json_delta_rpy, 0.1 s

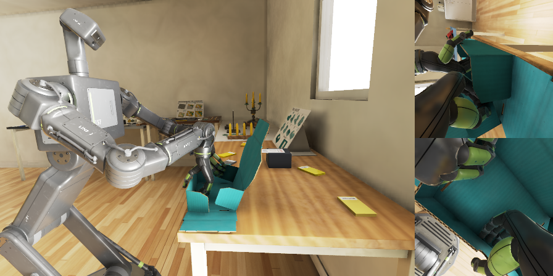R 416 -27 32, -67 -11 -74, 73 10 -67, 35, tips 15 20 124, 21 71 125, 4 70 124, -12 69 122, -28 71 109. L 514 105 45, 67 -20 -71, 29 96 0, 0, tips 14 -43 123, 20 -56 125, 6 -53 125, -12 -50 121, -28 -52 110. Base. Camera 571 -757 360, -12 98 -18, 99 11 -4

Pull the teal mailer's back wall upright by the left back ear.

{"left": {"position": {"x": -1.3, "y": 0.2, "z": -4.2}, "rotation": {"roll": -2.0, "pitch": 0.2, "yaw": 1.9}}}
